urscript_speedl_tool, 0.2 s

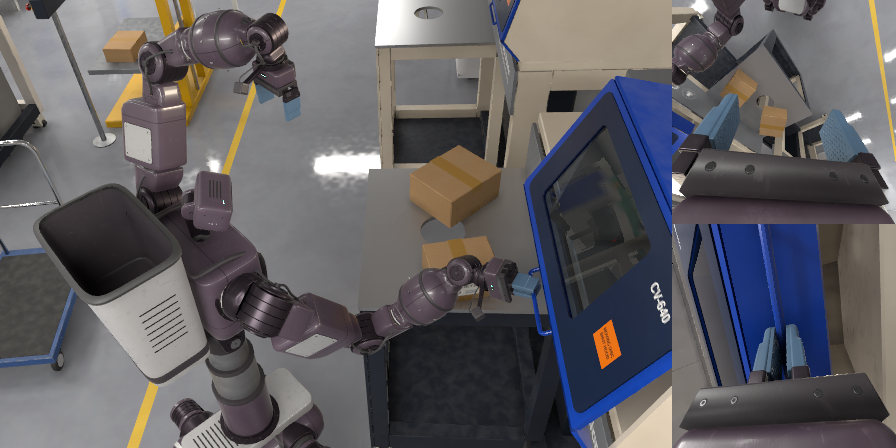R 357 1128 955, 79 -23 -57, 26 96 -2, 10. L -193 791 1255, 0 100 0, -64 0 77, 94. Camera 1500, -5 68 73, 100 8 0

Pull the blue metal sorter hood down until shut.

speedl(in_tool([-0.036, 0.201, 0.056, 0.15, 0.03, 0.06]), a=5) # right
rq_move(254) # right
speedl(in_tool([0.000, 0.000, 0.000, 0.00, 0.00, 0.00]), a=5) # left
rq_move(0) # left
